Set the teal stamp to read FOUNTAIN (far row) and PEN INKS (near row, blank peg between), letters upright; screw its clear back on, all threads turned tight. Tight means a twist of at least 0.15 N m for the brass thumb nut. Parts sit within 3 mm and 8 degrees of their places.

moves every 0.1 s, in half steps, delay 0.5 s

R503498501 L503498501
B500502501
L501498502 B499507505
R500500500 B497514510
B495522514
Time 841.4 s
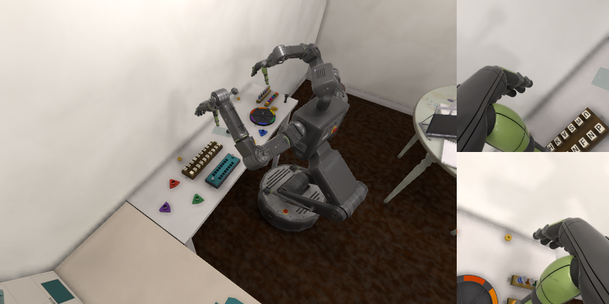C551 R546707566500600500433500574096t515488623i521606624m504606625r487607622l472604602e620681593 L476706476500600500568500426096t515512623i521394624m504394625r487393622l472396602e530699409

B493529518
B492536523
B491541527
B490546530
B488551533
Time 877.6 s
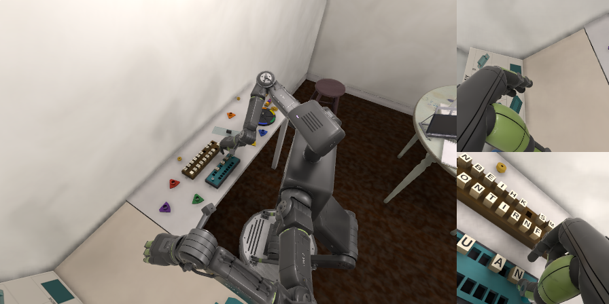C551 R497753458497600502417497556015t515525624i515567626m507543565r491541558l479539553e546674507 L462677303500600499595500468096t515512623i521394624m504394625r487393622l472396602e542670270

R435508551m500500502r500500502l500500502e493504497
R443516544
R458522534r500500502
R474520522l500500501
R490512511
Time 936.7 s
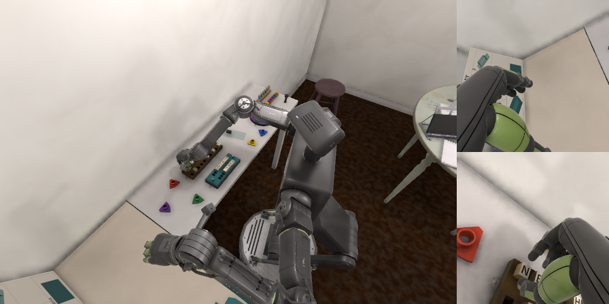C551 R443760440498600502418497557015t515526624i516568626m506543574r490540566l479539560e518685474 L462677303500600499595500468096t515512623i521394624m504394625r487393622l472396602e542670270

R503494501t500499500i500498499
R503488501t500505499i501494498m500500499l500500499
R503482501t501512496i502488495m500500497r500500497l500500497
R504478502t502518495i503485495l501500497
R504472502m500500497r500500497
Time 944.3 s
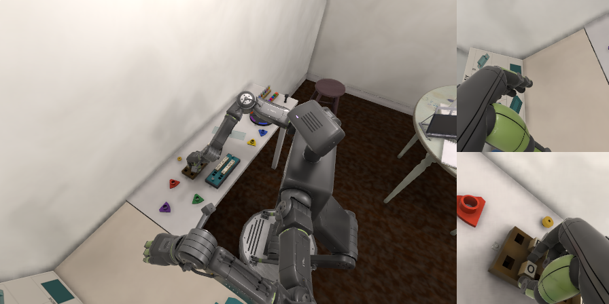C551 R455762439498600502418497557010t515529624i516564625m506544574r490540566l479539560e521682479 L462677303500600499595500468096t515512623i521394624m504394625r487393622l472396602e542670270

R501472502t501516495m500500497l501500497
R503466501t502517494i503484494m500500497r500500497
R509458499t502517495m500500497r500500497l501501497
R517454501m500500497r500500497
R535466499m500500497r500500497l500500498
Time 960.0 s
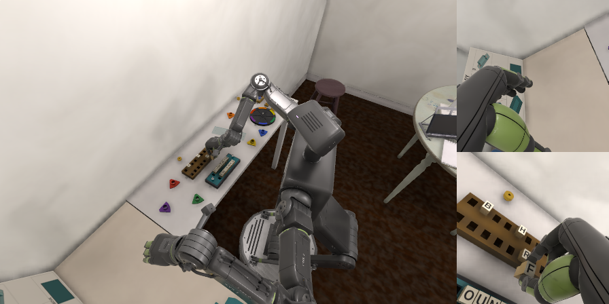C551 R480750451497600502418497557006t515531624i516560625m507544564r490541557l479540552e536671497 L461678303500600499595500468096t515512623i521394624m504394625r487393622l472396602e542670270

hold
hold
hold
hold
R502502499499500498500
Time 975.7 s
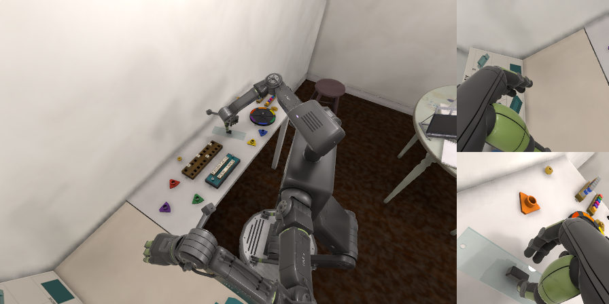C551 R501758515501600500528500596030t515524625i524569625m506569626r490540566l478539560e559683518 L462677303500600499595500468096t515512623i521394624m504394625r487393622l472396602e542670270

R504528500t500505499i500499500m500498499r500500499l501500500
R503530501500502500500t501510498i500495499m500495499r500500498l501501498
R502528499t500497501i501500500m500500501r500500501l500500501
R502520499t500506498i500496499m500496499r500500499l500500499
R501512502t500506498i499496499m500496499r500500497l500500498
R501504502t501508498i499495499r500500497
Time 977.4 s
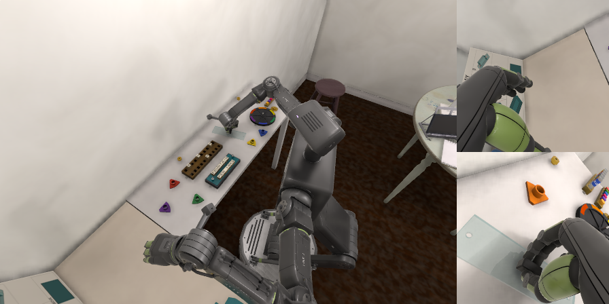C551 R501767515500600500529500596010t516537622i523562625m506561624r490541560l478541554e556687517 L462677303500600499595500468096t515512623i521394624m504394625r487393622l472396602e542670270

R500438471500486500500t502522491i499488496m499488495r500500499
R495460448500474500500t502523490i498487495m499487494r500500499e495476492
R493482426500464500500e484478486
R491494413500458500500
R493496407500454500500
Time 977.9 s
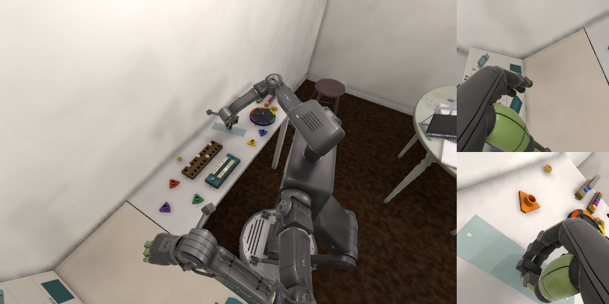C551 R501756515500600500530500596009t516537623i523561625m506561625r490542558l478541553e559683518 L462677303500600499595500468096t515512623i521394624m504394625r487393622l472396602e542670270

R492498406500450500500r500501499l500501499
R493500404500450500500
R492498403498450501500
R492498406497450499500
R492498406499450498500
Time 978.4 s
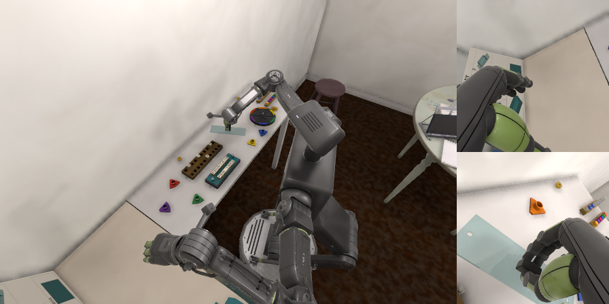C551 R499747499500600500504500600008t516537623i523561625m505560625r490542557l478541552e557677516 L462677303500600499595500468096t515512623i521394624m504394625r487393622l472396602e542670270

R493498404500452500500e457488463
R492498406498452501500e461486461
R493500407498452501500
R493504419498458501500
R495506434500468500500
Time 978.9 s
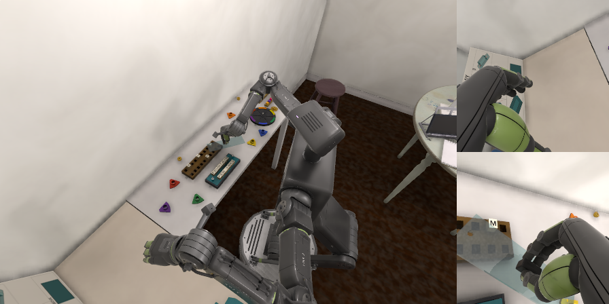C551 R496747473500600500458500591008t516537623i523561625m505560625r490543556l478542551e548675509 L462677303500600499595500468096t515512623i521394624m504394625r487393622l472396602e542670270

R497508459500480500500
R499508479498490501500
R501504494
R503500501t501523490
hold
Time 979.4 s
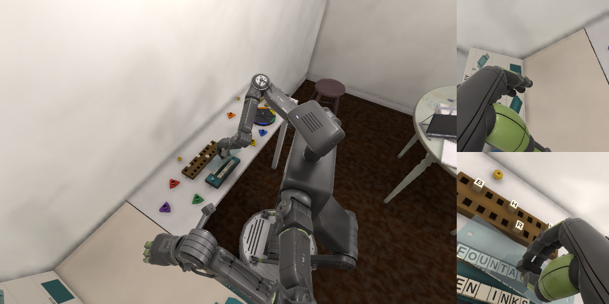C551 R494748448500600500424500564008t516537623i523561625m505560625r490543556l478542551e537673499 L462677303500600499595500468096t515512623i521394624m504394625r487393622l472396602e542670270

hold
hold
hold
R502498503
hold
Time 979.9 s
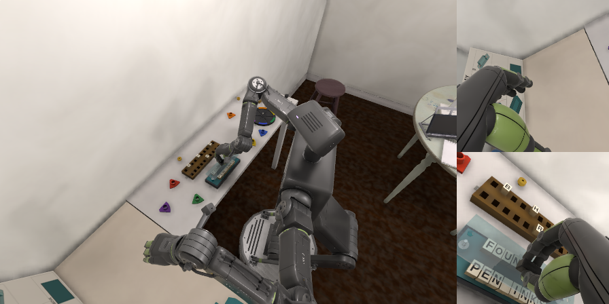C551 R493750442500600500418500557008t516537623i523561625m505560625r490543556l478542551e534674496 L462677303500600499595500468096t515512623i521394624m504394625r487393622l472396602e542670270

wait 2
R503498501500498500500
R503500498501492502500
R505502497501492502500
R504506500
R503508501
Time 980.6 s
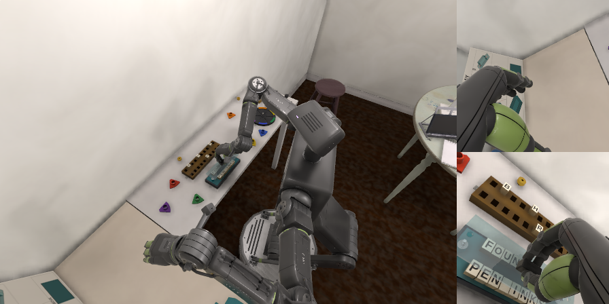C551 R493750442500600500418500557008t515537623i523561625m505560625r490543556l478542551e534674496 L462677303500600499595500468096t515512623i521394624m504394625r487393622l472396602e542670270

R501510502
R501508502
R503508501
R503508501
R501510502
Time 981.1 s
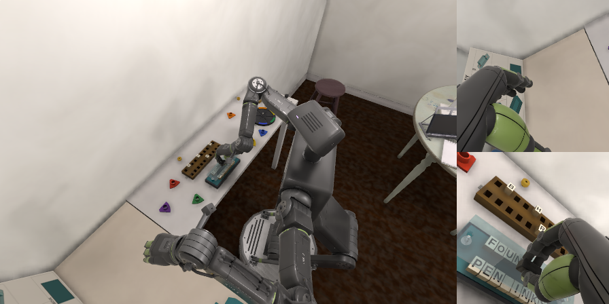C551 R494751442499600501416499554008t515537623i523561625m505560625r490543556l478542551e534675496 L462677303500600499595500468096t515512623i521394624m504394625r487393622l472396602e542670270

R501506502
hold
hold
R503500501t500518493i499491497m500491496
Rt500506498i500497499m500497499
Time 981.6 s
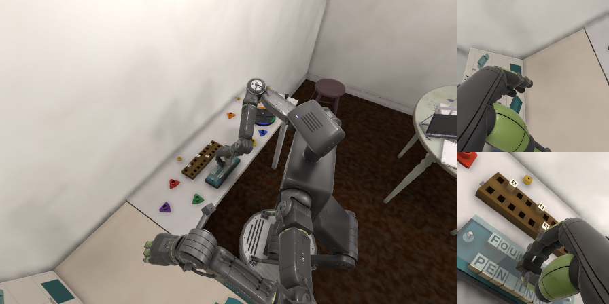C551 R494754442499600501416499554008t515537623i523561625m505560625r490543556l478542551e533677496 L462677303500600499595500468096t515512623i521394624m504394625r487393622l472396602e542670270

R501490502t500499500i500501500m500501500
R501476502t500497500i500503500m500503500
R501462502t500495500i500505500m500505500
R499458503t500487501i500511500m500510500r500498503l501498503
R484470508500502500500i500508500r500499503l500499503
R465484513500504500500t500492501m501505500r500498506l500499504
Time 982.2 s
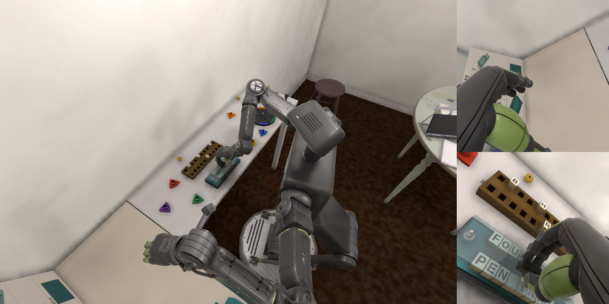C551 R494755442499600501416499554010t515536623i523561625m505561625r490543556l478542551e533678496 L462677303500600499595500468096t515512623i521394624m504394625r487393622l472396602e542670270

R441494519500508500500r500499504l500499502
R424498525500512500500l501498504
R414500529500514500500r500500502
R411500529500512500500r500500502l501500504
R410498530500512500500r500500502l501500502
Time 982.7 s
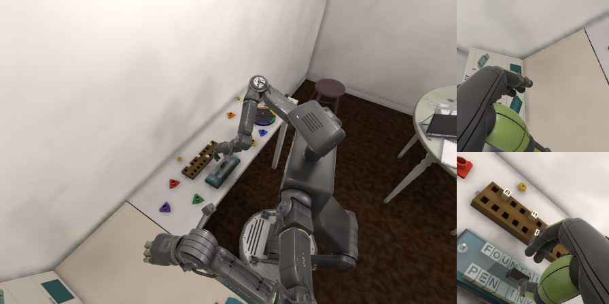C551 R491747443499600501416499554033t515524624i523572625m506571625r490542559l478541554e535673497 L462677303500600499595500468096t515512623i521394624m504394625r487393622l472396602e542670270

R410498530498514501500r500500502
R410498530498514501500
R411500529501514502500
R413510527501514502500
R415524526498512501500
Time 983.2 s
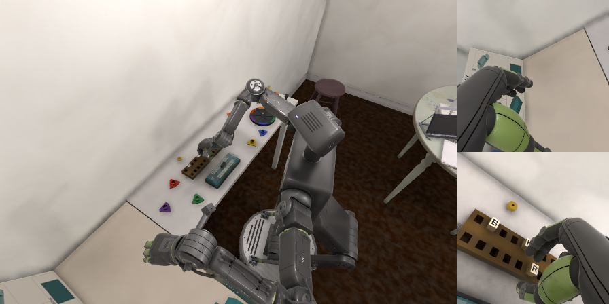C551 R469747449500600501422500563035t515522624i523572625m506572625r490541564l479539559e531676494 L462677303500600499595500468096t515512623i521394624m504394625r487393622l472396602e542670270

R424550525498512501500
R438566521499510503500r500499501
R461560513
R481540507501502502500
R495518503
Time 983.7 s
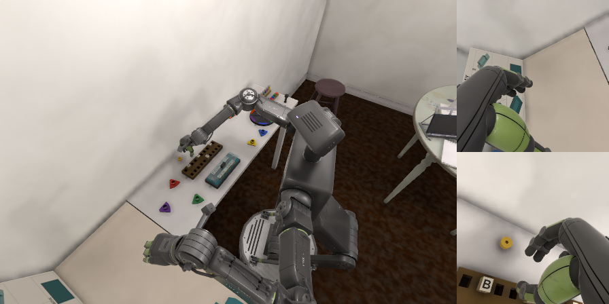C551 R444749457501600500431500573035t515522624i523572625m506572625r490541565l479539559e523682484 L462677303500600499595500468096t515512623i521394624m504394625r487393622l472396602e542670270

R503504501
hold
hold
R501498502t500502500i500498500m500498500
R499500503t500506499i500499500r500500499
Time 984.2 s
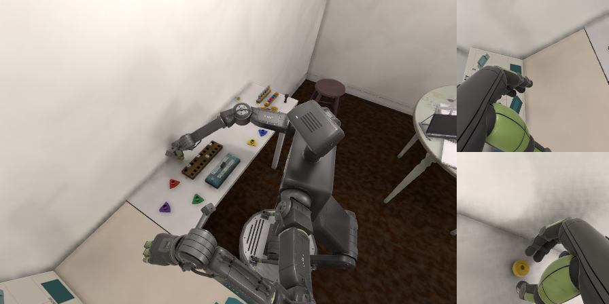C551 R432762461501600500435501576035t515522624i523572625m506572625r490540566l479539559e517694472 L461677303500600499595500468096t515512623i521394624m504394625r487393622l472396602e542670270

R499502506t500501500i500498500r500501500
R497502507t500507499i500498500m500497499r500501499
R497504507t500498500i501499500m500501500r500500501
R499506503m500501500r500499500
R501506502
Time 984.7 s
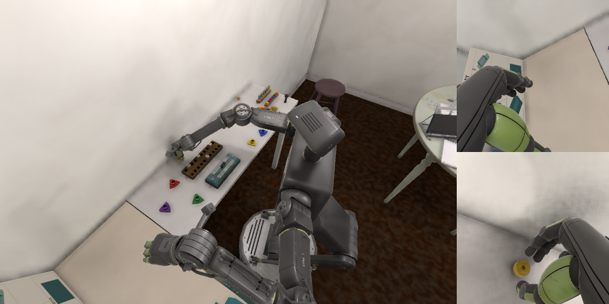C551 R432762461500600500435500576033t515523624i523571625m506571625r490540566l479539559e517695472 L462677303500600499595500468096t515512623i521394624m504394625r487393622l472396602e542670270

R503506501
R503508501r500501500
R503508501
R503508501
R503508501
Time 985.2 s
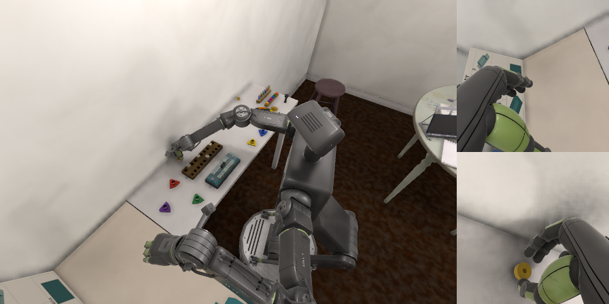C551 R431764462500600500435500576030t515525624i524569625m506570625r490540566l479539559e516696471 L462677303500600499595500468096t515512623i521394624m504394625r487393622l472396602e542670270

R503508501
R503508501
R503508501
R503508501
R503498501t500503500i499500500m500499500
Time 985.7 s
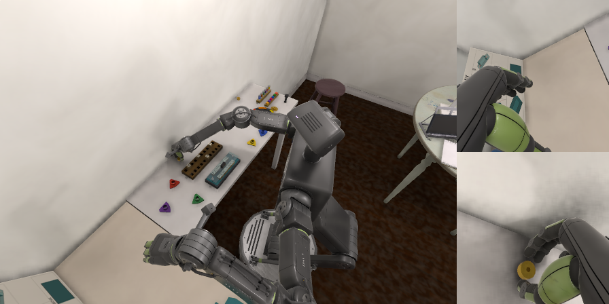C551 R431767462500600500435500576031t515524624i524570625m506570625r490540566l479539559e516698470 L462677303500600499595500468096t515512623i521394624m504394625r487393622l472396602e542670270

Rt501507499i499498500m500497499r500500498l500500498
Rt501510498i499496499m500495499r500500497l500500497
Rt501509498i500495499
Rr500500497l501501497
Rt500505499i500497500m500497499r500500497
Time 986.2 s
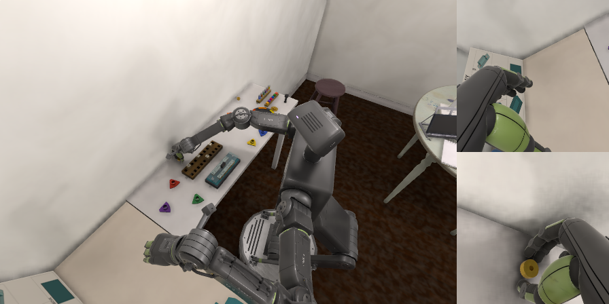C551 R431768462500600500435500576031t515524624i524570625m506570625r490541566l479539559e516699470 L462677303500600499595500468096t515512623i521394624m504394625r487393622l472396602e542670270

R502496503t500503499l501501498
R502494503t501509498i499495499m500495499r500500497l500500498
Rt501510497m499495498l500500498
Rt501512497i499494499m499494499r500501497l500500498
R503498501i499493499m500493498l500501498
